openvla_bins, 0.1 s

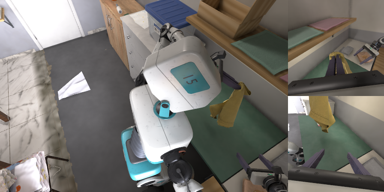R 542 310 807, 12 -27 96, 99 3 -11, 97. L 432 -44 728, 85 48 24, -29 78 -55, 3. Base. Camera 1452, -4 -58 -81

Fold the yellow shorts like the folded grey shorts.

127 125 131 131 130 120 190 128 128 128 128 128 128 0 128 128 128
